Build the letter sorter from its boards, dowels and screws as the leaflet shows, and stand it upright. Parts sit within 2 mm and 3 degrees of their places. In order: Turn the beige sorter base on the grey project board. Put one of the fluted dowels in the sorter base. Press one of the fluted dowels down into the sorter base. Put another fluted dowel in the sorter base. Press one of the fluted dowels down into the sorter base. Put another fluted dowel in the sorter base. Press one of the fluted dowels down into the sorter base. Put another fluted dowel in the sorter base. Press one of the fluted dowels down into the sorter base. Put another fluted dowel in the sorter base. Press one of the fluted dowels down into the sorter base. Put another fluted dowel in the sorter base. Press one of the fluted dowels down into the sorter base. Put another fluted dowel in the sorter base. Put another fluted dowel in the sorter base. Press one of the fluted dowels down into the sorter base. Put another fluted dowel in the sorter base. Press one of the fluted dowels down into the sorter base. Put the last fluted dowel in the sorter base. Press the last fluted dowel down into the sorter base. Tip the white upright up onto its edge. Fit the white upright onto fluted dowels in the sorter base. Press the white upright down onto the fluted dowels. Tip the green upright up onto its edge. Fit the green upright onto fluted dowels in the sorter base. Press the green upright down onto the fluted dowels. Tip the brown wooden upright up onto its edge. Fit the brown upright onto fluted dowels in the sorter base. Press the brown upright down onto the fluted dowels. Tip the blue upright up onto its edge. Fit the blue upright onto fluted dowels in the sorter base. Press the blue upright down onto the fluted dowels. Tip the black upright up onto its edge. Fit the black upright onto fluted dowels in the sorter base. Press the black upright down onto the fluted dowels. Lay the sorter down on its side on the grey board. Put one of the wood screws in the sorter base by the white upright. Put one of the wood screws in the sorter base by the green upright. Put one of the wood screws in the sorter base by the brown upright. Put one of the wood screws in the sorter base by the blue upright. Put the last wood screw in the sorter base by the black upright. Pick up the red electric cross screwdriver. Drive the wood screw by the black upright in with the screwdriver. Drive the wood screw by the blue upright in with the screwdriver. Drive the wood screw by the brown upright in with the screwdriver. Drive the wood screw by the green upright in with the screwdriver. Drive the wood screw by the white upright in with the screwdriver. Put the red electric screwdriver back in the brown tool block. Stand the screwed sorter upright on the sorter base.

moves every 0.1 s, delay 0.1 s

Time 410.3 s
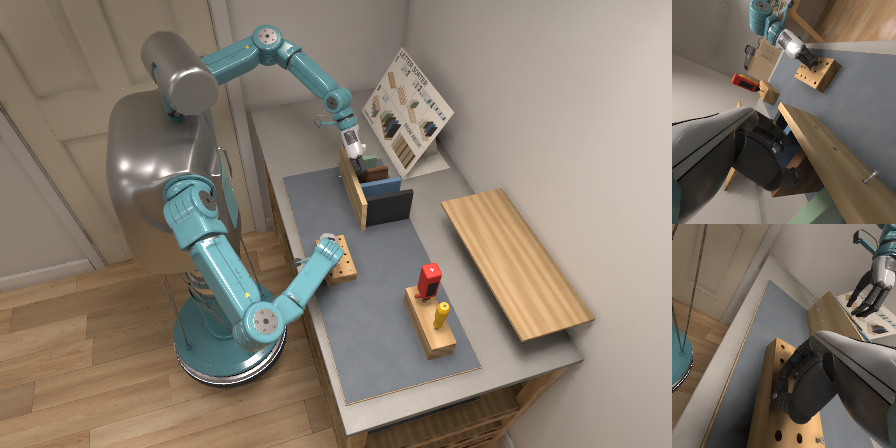C551 R489793454501600505509495599000t518536605i519553607m506544570e453733368 L515763523530595507476500597036t515478624i521428625m504427625e443692584

Rt500502500m500500497
Ri500498500m500500497
Rm500500497
hold
hold
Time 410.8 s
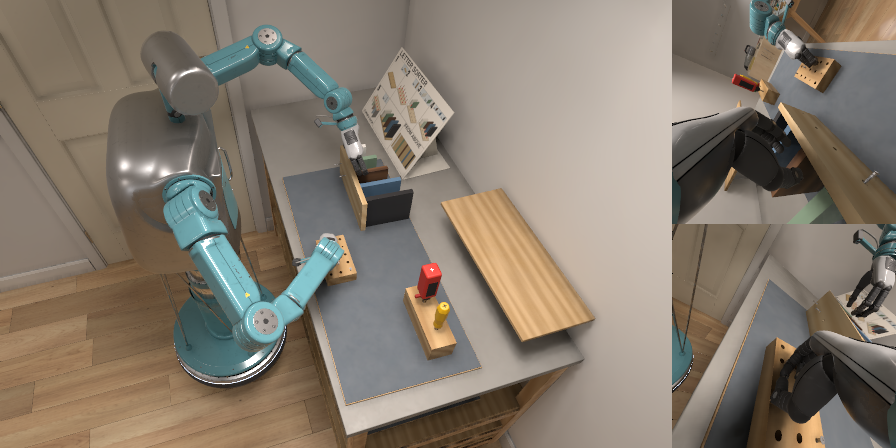C551 R489793454501600505509495599000t518537605i519553607m506544565e453733368 L515763523530595507476500597036t515478624i521428625m504427625e443692584

hold
R500500500
R500499500m500500501
R500497500
R500493500
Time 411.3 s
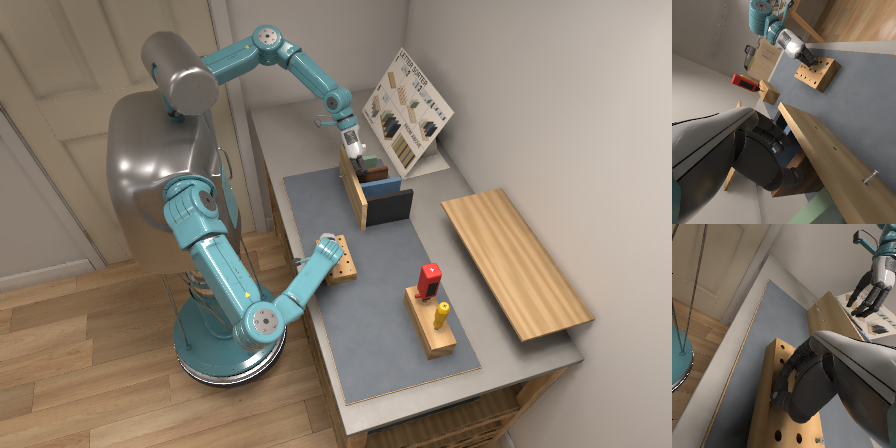C551 R489793454501600505509495599000t518537606i519553607m506544565e453733368 L515763523530595507476500597036t515478624i521428625m504427625e443692584

R500489500m500500501
R500488500
R500490500m500500501
R500494500m500500501
hold
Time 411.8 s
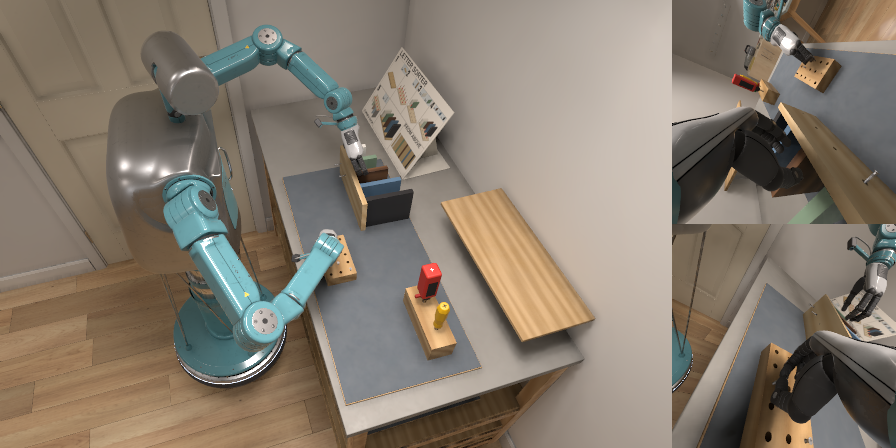C551 R489788454501600505509495599000t518537606i519553607m506544566e453732367 L515763523530595507476500597036t515478624i521428625m504427625e443692584

R500499500
hold
hold
R500497500
R500493500
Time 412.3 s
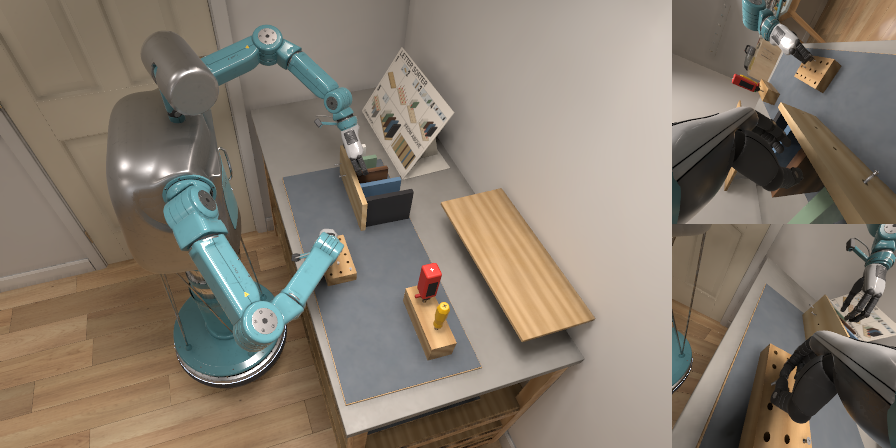C551 R489787454501600505509495599000t518537606i519553607m506544566e453731367 L515763523530595507476500597036t515478624i521428625m504427625e443692584

R500488502499499499500
R500485505499498497500
R501486511498496493500
R501490517497493489500
R500493521496491486500
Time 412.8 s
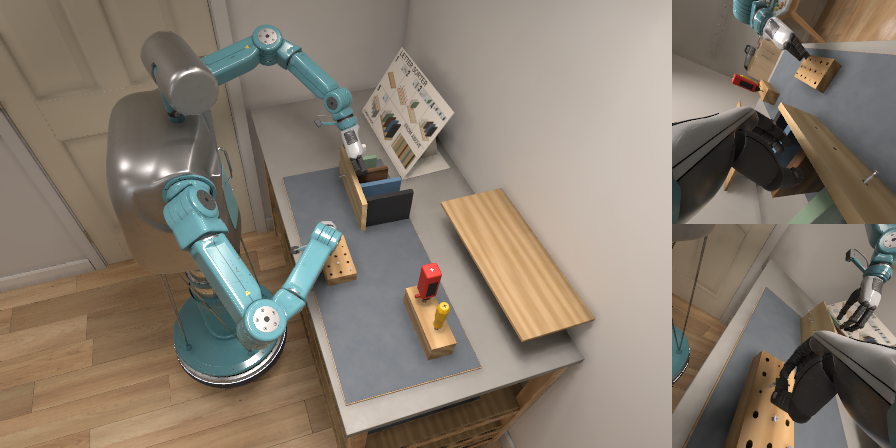C551 R489781457508600503504497600000t518537606i519553607m506544566e455730367 L515763523530595507476500597036t515478624i521428625m504427625e443692584

R500494524495491485500
R500494525495491484500
R500494524496490484500
R500495524496490484500
R500496524496490485500
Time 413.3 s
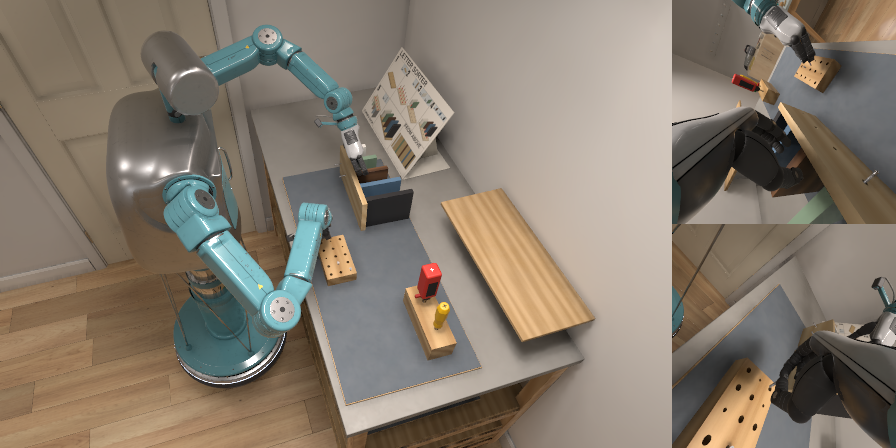C551 R491778470535594499487506599000t518537606i519553607m506544566e462736377 L515763523530595507476500597036t515478624i521428625m504427625e443692584

R501498524495490485500
R500500523495490484500
R500501523496490484500
R500501523496490484500
R501501524496490484500
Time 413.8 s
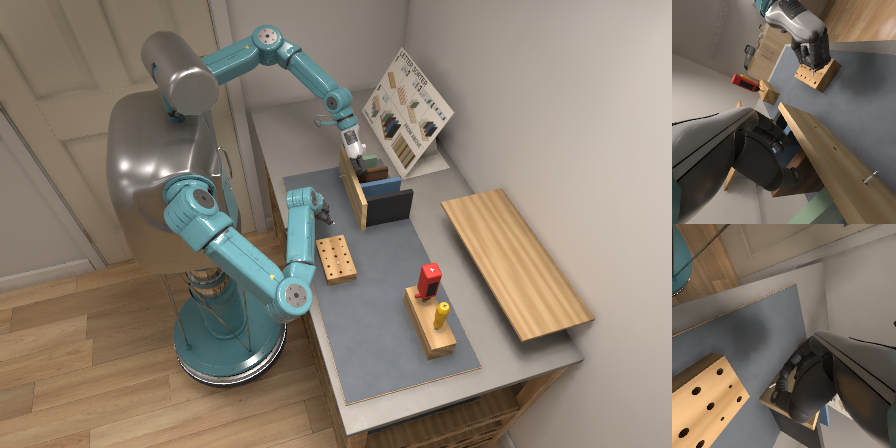C551 R492777482560580500473520594000t518537606i519553607m506544566e467742389 L515763523530595507476500597036t515478624i521428625m504427625e443692584

R501502524496491484500
R501502523495491484500
R501502522495490484500
R501502523496490485500
R501503523496490485500e506502520
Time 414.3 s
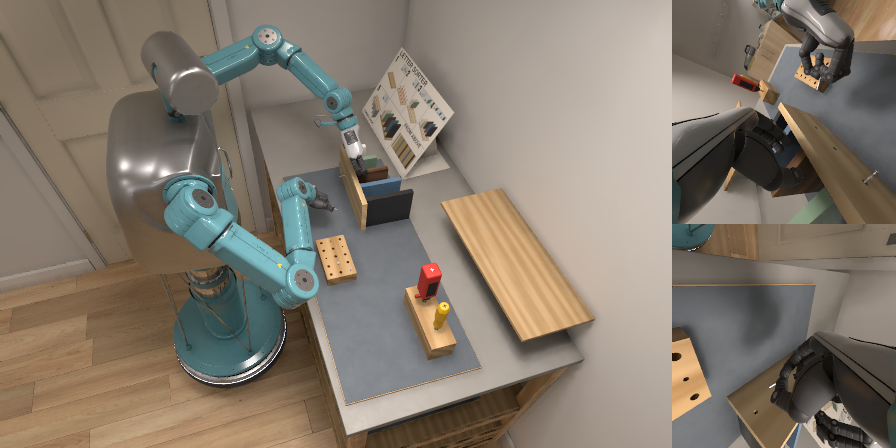C551 R493777495580559507465537586000t518537606i519553607m506544566e471746401 L515763523530595507476500597036t515478624i521428625m504427625e443692584

R501505523496490484500
R501508522495490484500
R501510522495490484500
R502511522496490484500
R502512523496490485500
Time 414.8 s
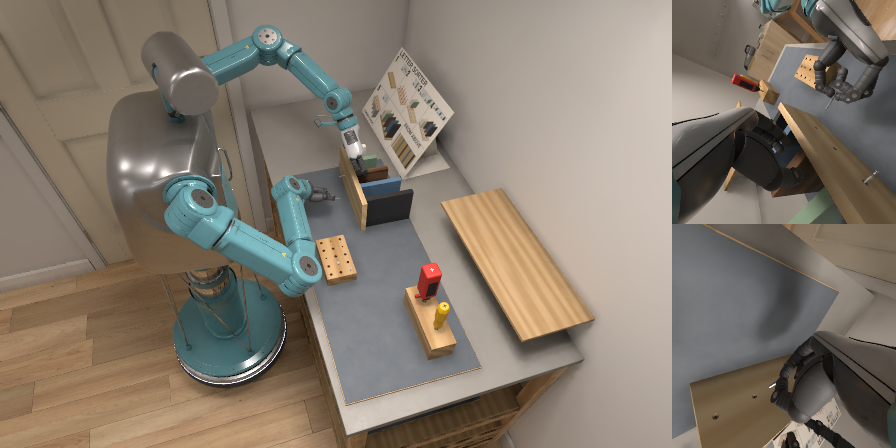C551 R495780508592535518464555575000t518537606i519553607m506544566e472748411 L515763523530595507476500597036t515478624i521428625m504427625e443692584

R502511522496490485500
R503510521496491486500
R504509518496492487500
R507506514497494491500
R509503509499497495500
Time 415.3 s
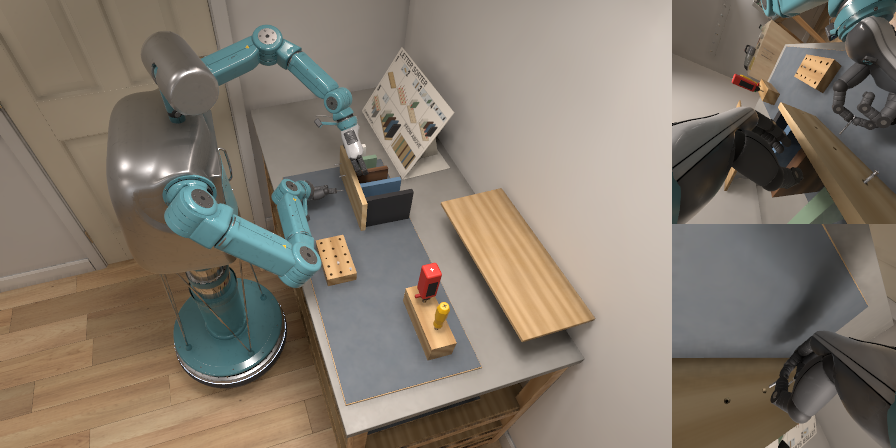C551 R497784519594513532469569565000t518537606i519553607m506544566e471751420 L515763523530595507476500597036t515478624i521428625m504427625e443692584

R509501504
R506501502500499500500
hold
R501500500
hold
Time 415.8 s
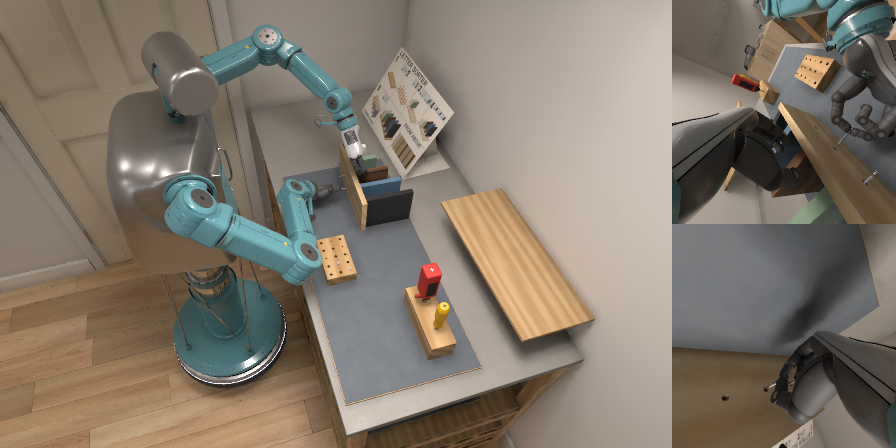C551 R500785521594511534469570564000t518537606i519553607m506544566e472750422 L515763523530595507476500597036t515478624i521428625m504427625e443692584

hold
R501500500
R502500501
R503500501
R503500502
R504500502
R504500501
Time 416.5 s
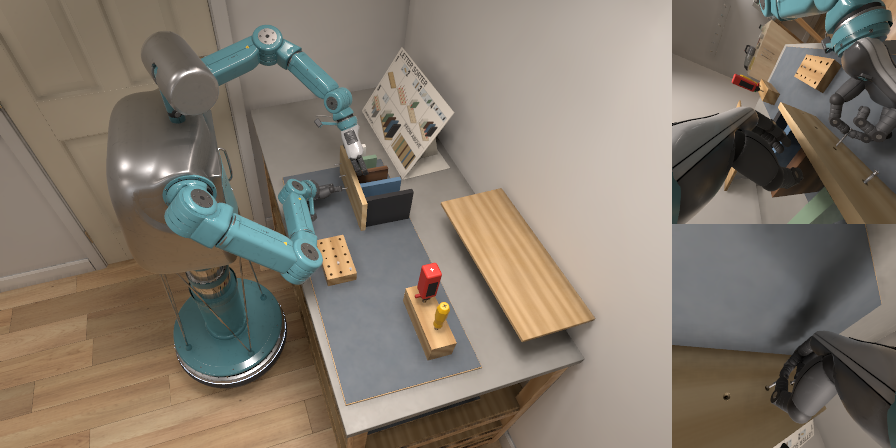C551 R501785521594511533469570564000t518537606i519553607m506544566e472750422 L515763523530595507476500597036t515478624i521428625m504427625e443692584

R505500501
R506500501
R506499502500499500500
R506499501
R505500500500499500500
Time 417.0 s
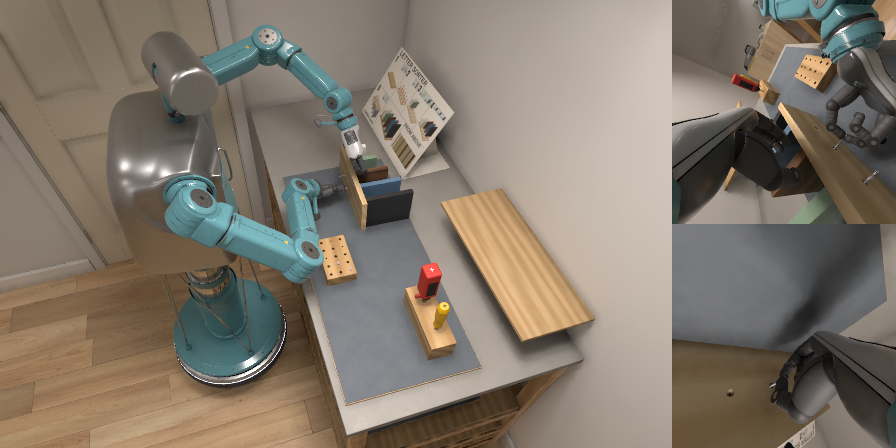C551 R504785522593511534469570564000t518537606i519553607m506544566e473749423 L515763523530595507476500597036t515478624i521428625m504427625e443692584

R504501500
hold
Ri500499500
Rt500501500
Rt500499500i500501500
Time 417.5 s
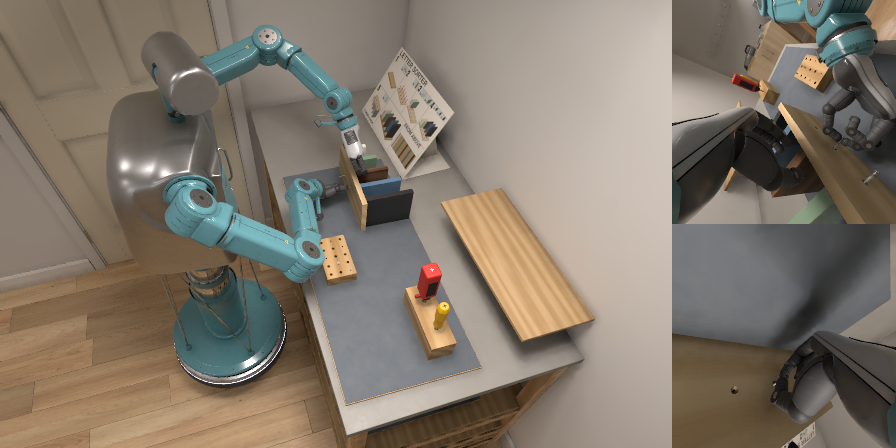C551 R505785522593511535468570564000t518537606i519553607m506544566e474748422 L515763523530595507476500597036t515478624i521428625m504427625e443692584

Rt500498500
Rt500498500i500502500
Rt500497500i500503500
Rt500494502i499508500m500500502
Rt500495501i499508500
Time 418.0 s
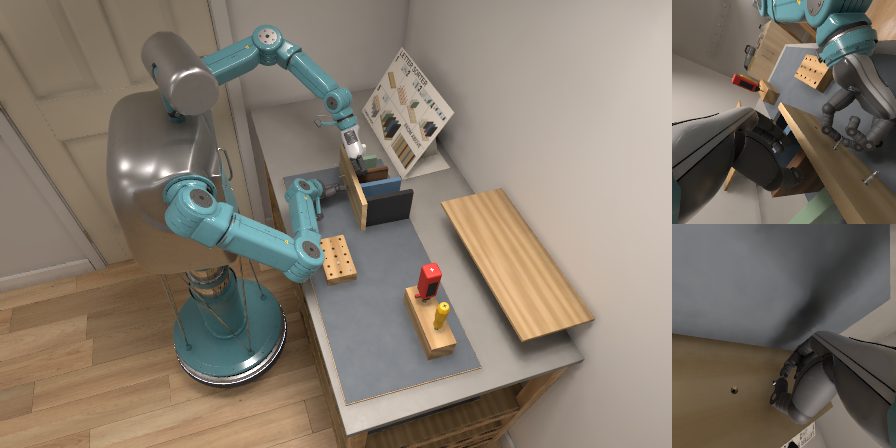C551 R505785522593511535468570564000t517534606i519555608m506544567e474748422 L515763523530595507476500597036t515478624i521428625m504427625e443692584

Rt500498500i499506500m500501504
Rm500500505
R499500500m500500505
R491500498
R483500496
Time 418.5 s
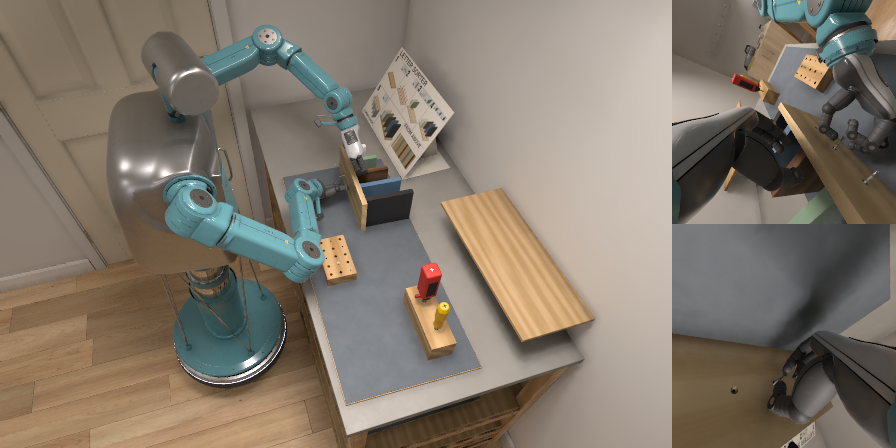C551 R505785522593511535468570564008t517531606i518564608m506544573e474748422 L515763523530595507476500597036t515478624i521428625m504427625e443692584

R486503498m500500501
R494506503
R499509506
R500509506
R501505503
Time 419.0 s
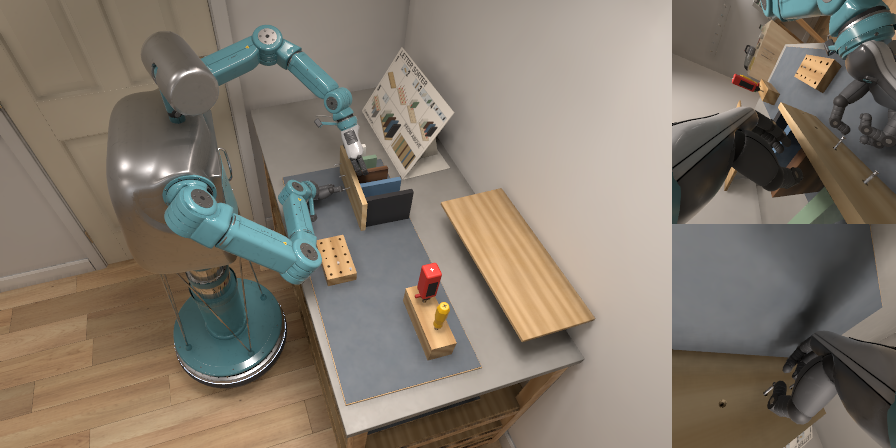C551 R500787523593511535468570564008t517531606i518564608m506544574e472751423 L515763523530595507476500597036t515478624i521428625m504427625e443692584

R503502501
R504500501
hold
R501499501
R501499500
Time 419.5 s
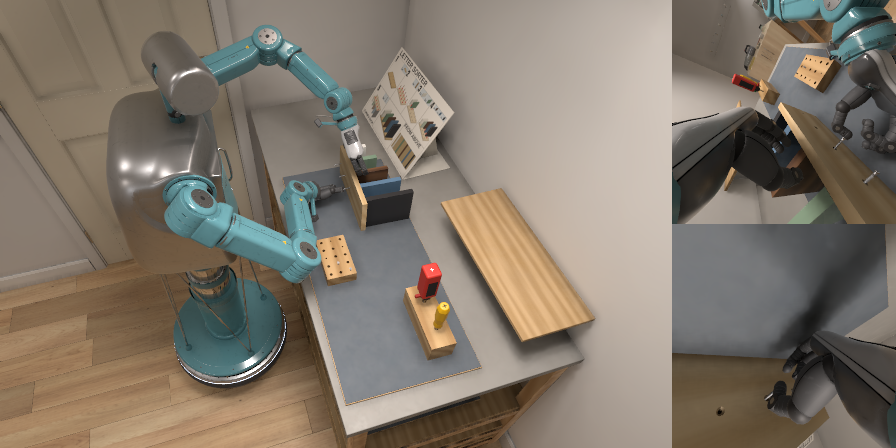C551 R501788524593511535468570564008t517531606i518564608m506544574e471751424 L515763523530595507476500597036t515478624i521428625m504427625e443692584

R501498500
R501498500
R501498500
hold
hold
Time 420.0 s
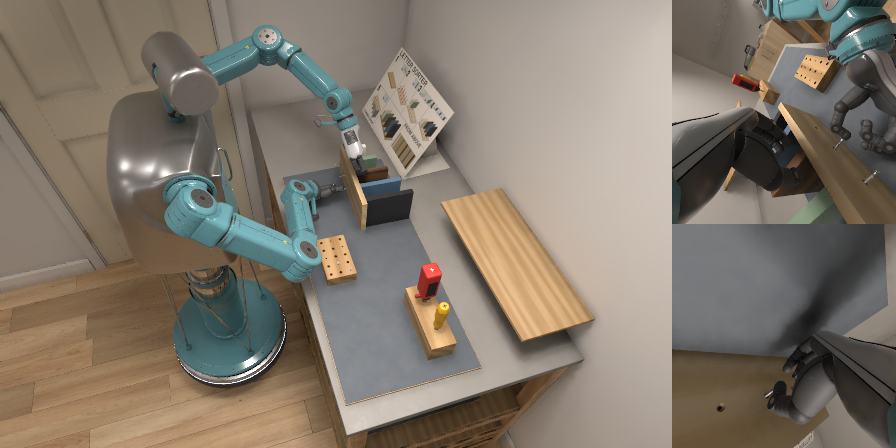C551 R502787524593511535468570564008t517531606i518564608m506544574e472750424 L515763523530595507476500597036t515478624i521428625m504427625e443692584

R501501500
hold
hold
R500500501
R500500502
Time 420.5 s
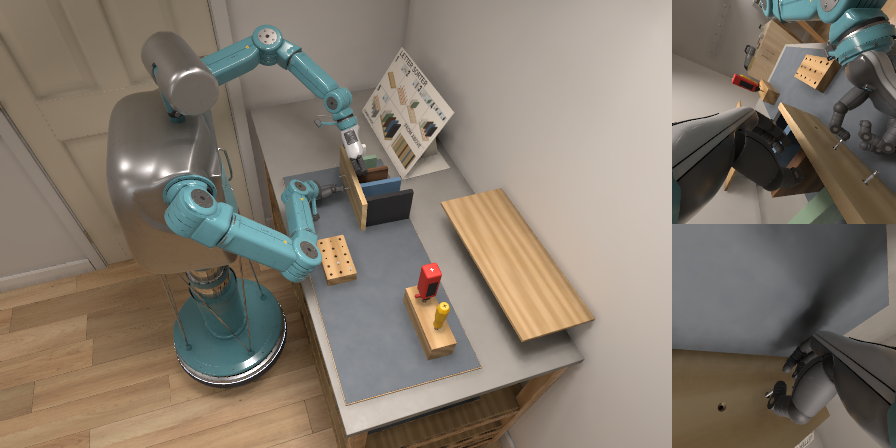C551 R502788524593511535468570564008t517531606i518564608m506544574e472750424 L515763523530595507476500597036t515478624i521428625m504427625e443692584

R501500501
hold
R501500499
R500500499
R498500499t500499501
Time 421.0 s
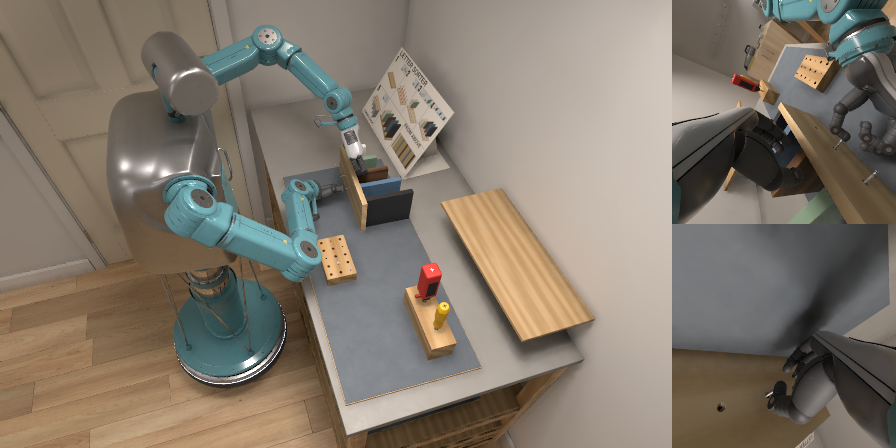C551 R502788524593511535468570564008t517531606i518564608m506544574e472750424 L515763523530595507476500597036t515478624i521428625m504427625e443692584

R495500499
R492500498
R490500497
R491500498
R494500499
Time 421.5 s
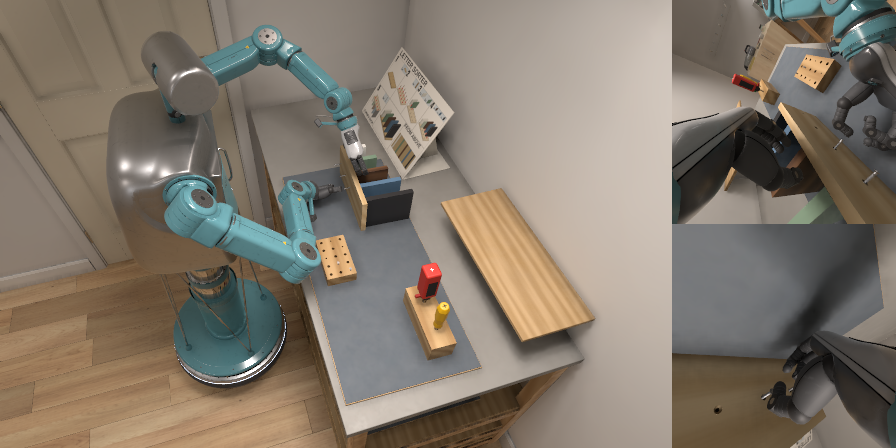C551 R499787523593511535468570564009t517530607i518564608m506544574e471751423 L515763523530595507476500597036t515478624i521428625m504427625e443692584

R497500499
hold
hold
hold
R500499497501501503500 L501496495
R500497492501503505500 L503493489
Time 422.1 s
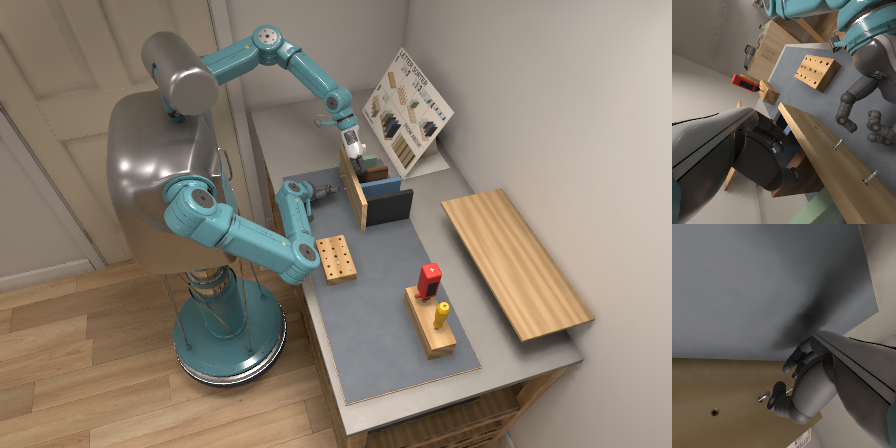C551 R498787523593511535468570564009t517530607i518564608m506544574e470752423 L515763523530595507476500597036t515478624i521428625m504427625e443692584

R500494485502505509500 L505491481
R500492480504508512500e504494484 L506493476500500499500
R501492477504509514500 L506500474
R501491475504510515500 L506507477
R501490475504510516500 L504509484
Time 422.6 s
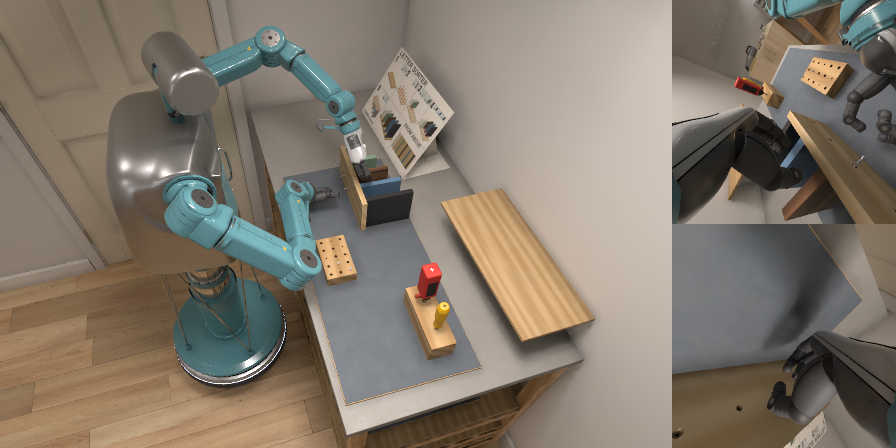C551 R498785514593526526464561571009t517530607i518564608m506544574e472750416 L517760513531595507476500597036t515478624i521428625m504427625e447690577

R501490475504510516500 L502507490
R501491475505510516500 L501504496
R501493474505510515500
R502495474504510515500
R502497474504510516500
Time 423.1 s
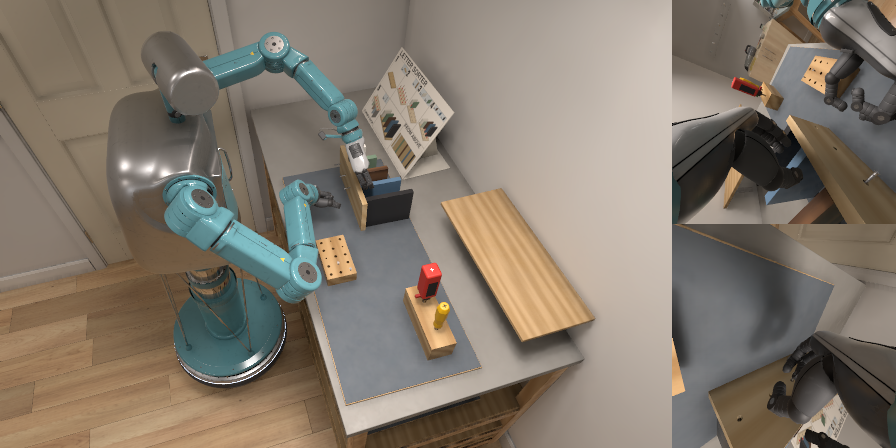C551 R498781500586550513462543582009t517530607i518564608m506544574e472746405 L518763509530595507476500597036t515478624i521428625m504427625e450692573

R503498474504510516500
R502498474504510515500
R502498474504510515500
R502499474505510516500
R503499474505510516500
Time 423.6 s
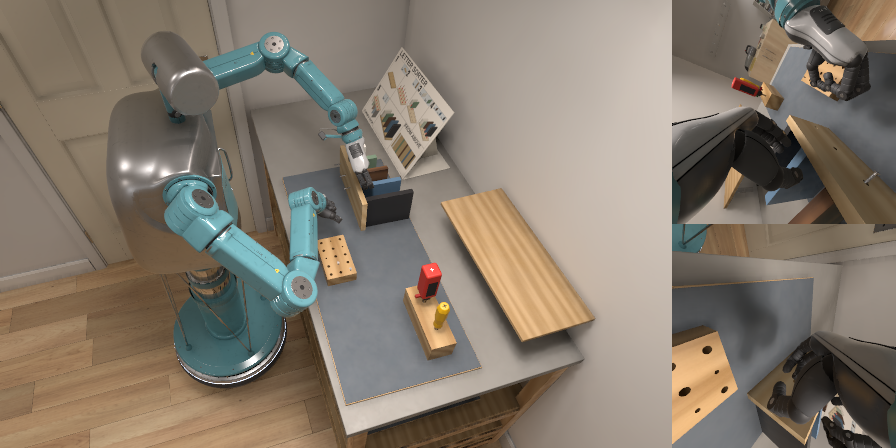C551 R498781486569572503468526591009t517530607i518564608m506544574e470742392 L518763509531595507476500597036t515478624i521428625m504427625e450692573

R503499473504510516500
R503499473504510516500
R503500473504510515500
R503502474504509515500
R503504473504509516500
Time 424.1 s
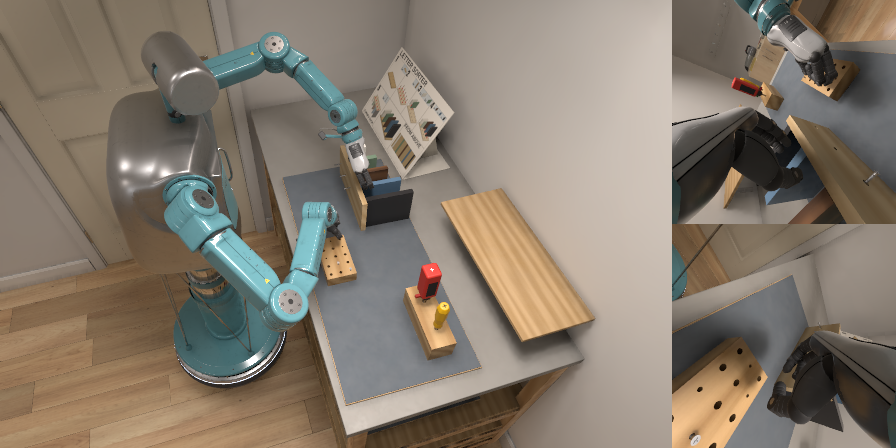C551 R498781471546589500480511597009t517530607i518564608m506544574e465735380 L518763509530595507476500597036t515478624i521428625m504427625e450692573

R503505473504510516500
R503505473505510516500
R503505473505510516500
R503506473504510515500
R502507476503509514500
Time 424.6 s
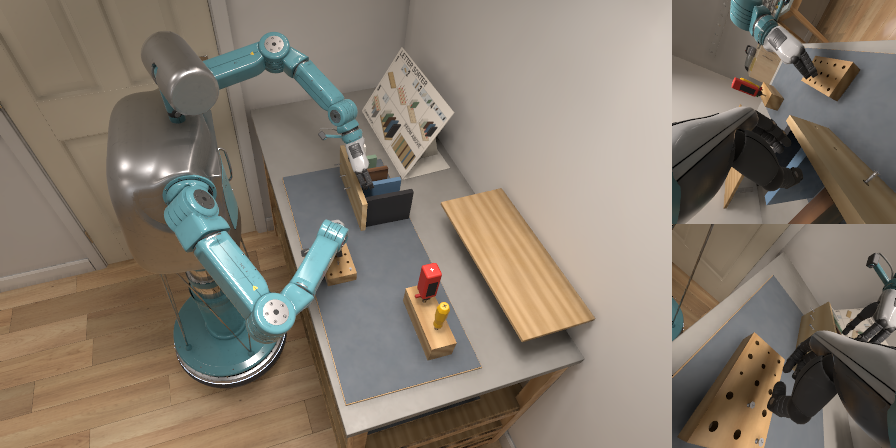C551 R499784457519598502497499600009t517530607i518564608m506544574e459729370 L518763509530595507476500597036t515478624i521428625m504427625e450692573

R502508480503507512500
R501511486502505508500
R501512491501503504500
R500510496
R500507499500500501500
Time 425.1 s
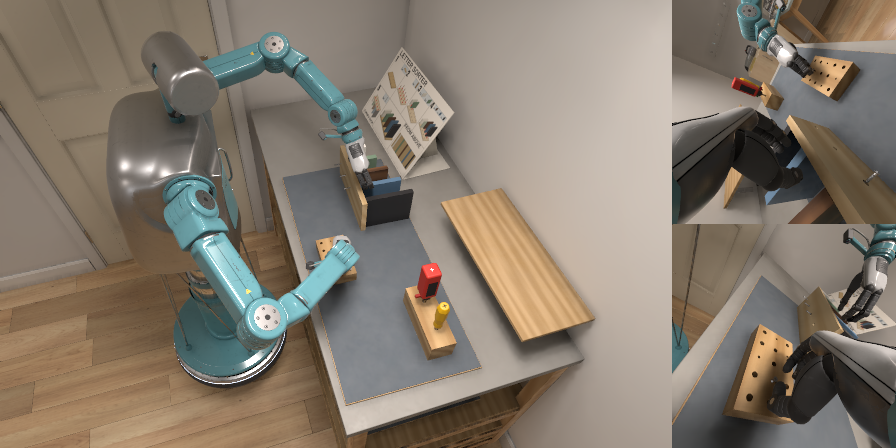C551 R499789448501600505509494599009t517530607i518564608m506544574e456728367 L518763509530595507476500597036t515478624i521428625m504427625e450692573

hold
hold
hold
R499501502
R498503504
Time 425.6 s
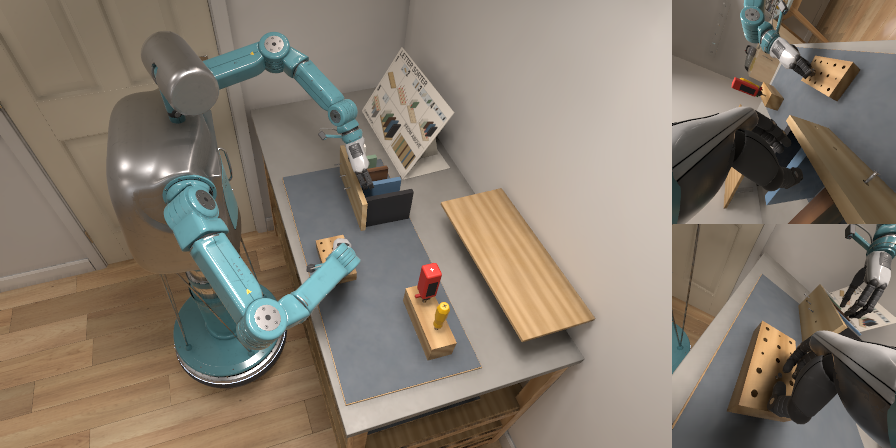C551 R499790448500600505509495599009t517530607i518564608m506544574e456729367 L518763509530595507476500597036t515478624i521428625m504427625e450692573

R498504504
R498505503
R499506501
R500506500
hold
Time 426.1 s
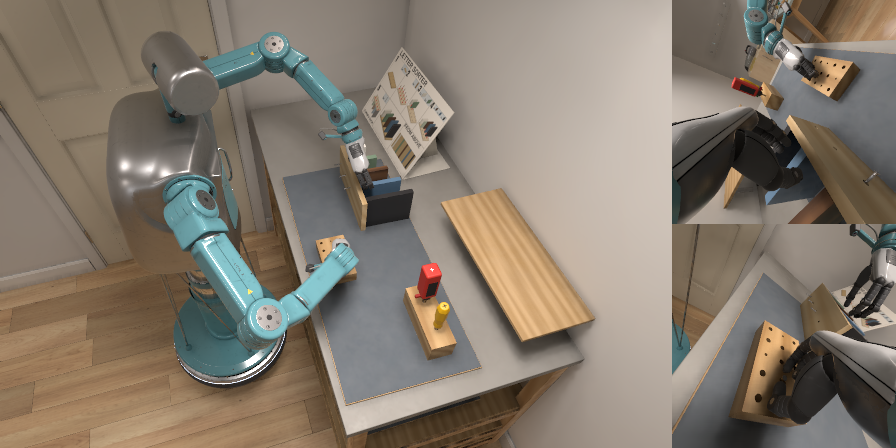C551 R498793449500600506509494599008t517530607i518564608m506544574e456730368 L518763509530595507476500597036t515478624i521428625m504427625e450692573

hold
Rt500503500i500497500
Rt500505500i500495500
hold
Ri501495500
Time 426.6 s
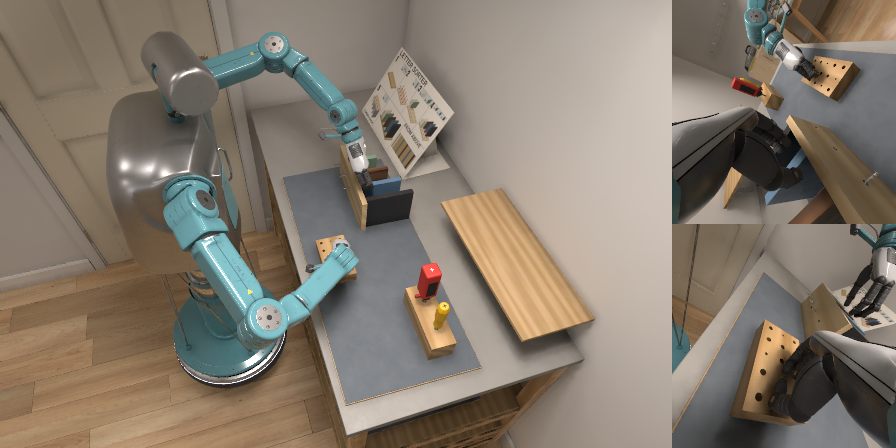C551 R498793449500600505509495599003t517534606i518560608m506544574e456730368 L518763509530595507476500597036t515478624i521428625m504427625e450692573

Ri501495500
Ri500495500
Rt500502500i500495500
Rt500499500i500499500
Rt500501499i500498498m500500498
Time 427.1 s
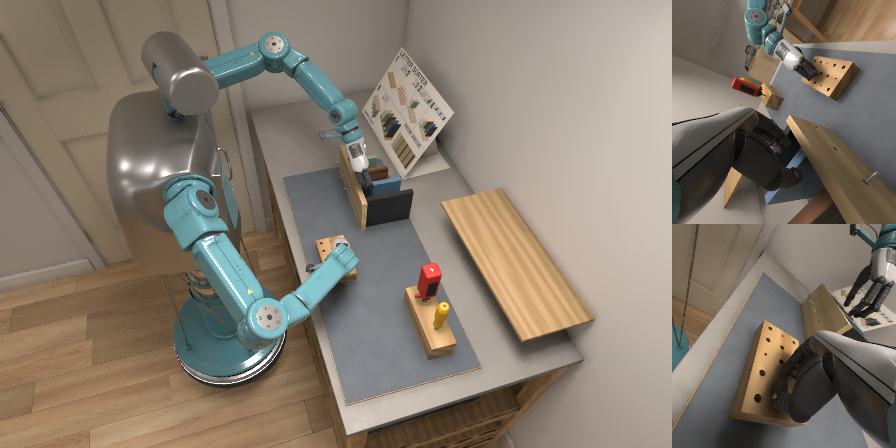C551 R498793449500600506509494599000t517536606i519555608m506544574e456730368 L518763509530595507476500597036t515478624i521428625m504427625e450692573

Rm500500497
Rt501503499i501496499m500500497
Rm500500497
Rm500500497
Rt500502500m500500497
